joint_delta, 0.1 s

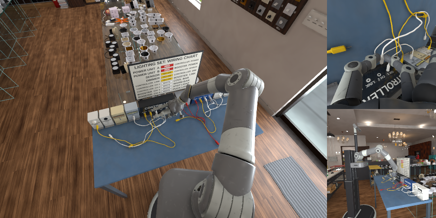R joints 18 73 33 85 -11 45 -128, 603 199 61, -17 54 -83, -32 76 56, 5, tips 0 -14 175, 30 126 156, 0 15 178, -30 122 160. Torso joints 931. Base. Head 5 54. Camera 13 163 970, 58 5 -81, 9 -100 0

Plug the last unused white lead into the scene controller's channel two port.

R499515507478499495491495t500521489i500500500m500465481r500502498
